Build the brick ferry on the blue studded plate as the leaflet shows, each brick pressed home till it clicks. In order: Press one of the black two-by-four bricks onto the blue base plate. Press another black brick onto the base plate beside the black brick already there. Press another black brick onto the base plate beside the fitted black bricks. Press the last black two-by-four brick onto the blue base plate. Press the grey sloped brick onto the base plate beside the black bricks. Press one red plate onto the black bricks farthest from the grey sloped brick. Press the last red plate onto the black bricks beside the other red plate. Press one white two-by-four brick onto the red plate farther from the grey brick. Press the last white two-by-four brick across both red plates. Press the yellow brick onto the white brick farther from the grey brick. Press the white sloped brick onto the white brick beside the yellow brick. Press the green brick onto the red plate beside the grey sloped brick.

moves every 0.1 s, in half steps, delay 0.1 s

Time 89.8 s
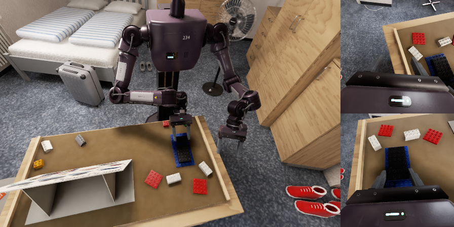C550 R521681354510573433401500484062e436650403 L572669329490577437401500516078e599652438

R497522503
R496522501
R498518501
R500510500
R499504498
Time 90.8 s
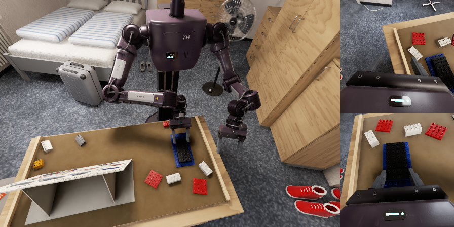C550 R521688353511573432401500485062e433641395 L572669329490577437401500516078e599652438

R499540502
R499538502507500502500
R499536502
R499520502506500500500
R499506502504500501500
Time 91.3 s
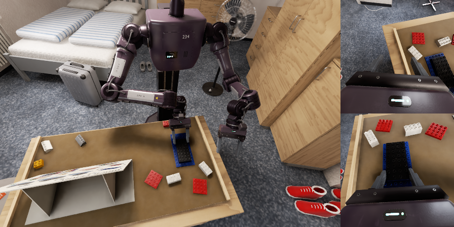C550 R521688353511572432401500485062e432638393 L572669329490577437401500516078e599652438

R499502502
hold
hold
hold
R499502502500500500516
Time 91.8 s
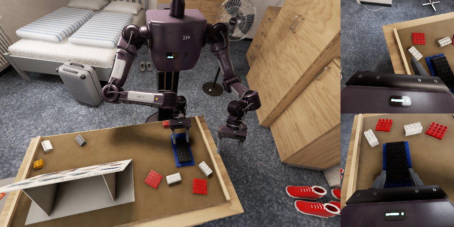C550 R521688353511573432401500484062e432640395 L572669329490577437401500516078e599652438

hold
hold
hold
R501494502 L496496499
R501474504 L484488488498498501500
